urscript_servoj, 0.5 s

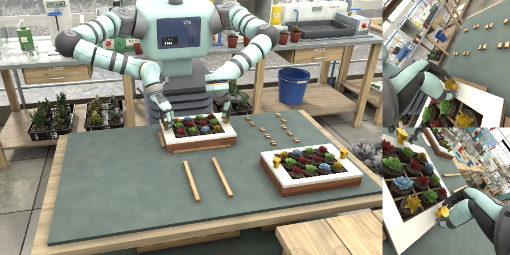R joints 79 60 -91 127 54 -68 99, 430 -117 84, -1 0 -100, 92 38 -1, 31, tips 12 17 104, 18 61 105, 3 61 105. L joints 89 32 -93 79 156 -125 -104, 429 114 86, 1 1 -100, 86 -52 0, 31, tips 13 -17 105, 18 -61 106, 3 -61 105. Torso joints 271. Base. Camera 1548 -258 699, -85 18 -49, 21 98 0
servoj([1.3742, 1.0524, -1.5937, 2.2098, 0.9460, -1.1941, 1.7301]) # right
rq_move(157) # right
set_thumb([0.012, 0.017, 0.104]) # right
set_index([0.018, 0.061, 0.105]) # right
set_middle([0.003, 0.061, 0.105]) # right
servoj([1.5585, 0.5532, -1.6216, 1.3708, 2.7167, -2.1889, -1.8203]) # left
rq_move(157) # left
set_thumb([0.013, -0.017, 0.105]) # left
set_index([0.018, -0.061, 0.106]) # left
set_middle([0.003, -0.061, 0.105]) # left
set_torso([0.271])
set_base([0.000, 0.000, 0.0000])

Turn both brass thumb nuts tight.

servoj([1.6807, 1.0908, -1.9693, 1.9967, 1.6430, -0.3363, 0.0499]) # right
rq_move(156) # right
servoj([1.4908, 0.7113, -1.5733, 1.3759, 2.7615, -1.7908, -1.4845]) # left
rq_move(156) # left
